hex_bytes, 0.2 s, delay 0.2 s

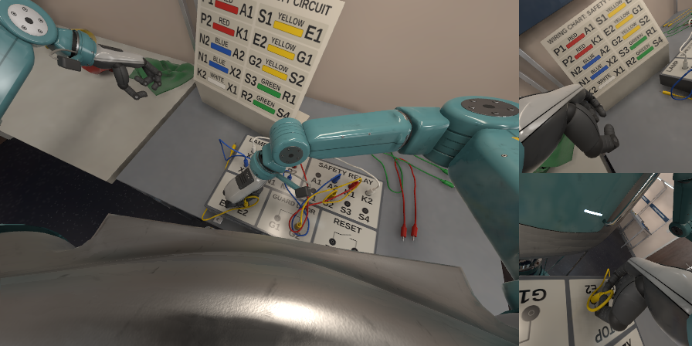R -43 452 137, -2 100 0, -93 -2 -36, 0, tips 17 35 105, 19 53 107, 7 45 63. L -310 346 423, 14 98 -10, -62 0 -79, 9, tips 18 -29 107, 18 -64 107, 7 -44 74. Base. Camera 1354, 0 90 44, 100 0 0

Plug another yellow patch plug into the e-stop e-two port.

8017FD798800800800F6E7F274F8467D88D383F8007F183D9527689418167B2749E67800800800800800800800800800800800800
